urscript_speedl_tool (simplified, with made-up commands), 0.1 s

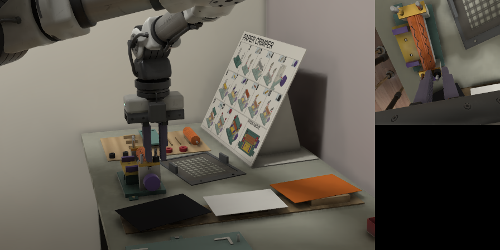R -75 388 1179, -1 100 0, 97 0 23, 18. Base. Camera 1191, -1 27 96, 100 3 0

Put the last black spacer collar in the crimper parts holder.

speedl(in_tool([0.000, 0.000, 0.000, 0.00, 0.00, 0.00]), a=5)
rq_move(233)
set_base([0.000, 0.000, 0.00])
